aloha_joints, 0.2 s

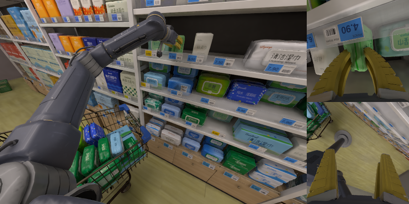R joints 152 26 -124 74 -89 135 143, 513 -228 1511, 0 0 -100, 42 -91 0, 110. L joints 102 40 -75 90 76 -69 58, 819 211 1407, 90 -22 -38, 27 96 8, 29. Camera 99 37 1500, 73 34 -60, 42 -91 0
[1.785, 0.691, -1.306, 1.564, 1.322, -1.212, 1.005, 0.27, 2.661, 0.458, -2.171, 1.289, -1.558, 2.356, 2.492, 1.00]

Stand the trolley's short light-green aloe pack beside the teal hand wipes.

[1.786, 0.690, -1.306, 1.562, 1.324, -1.213, 1.003, 0.63, 2.661, 0.458, -2.171, 1.290, -1.558, 2.356, 2.493, 1.00]
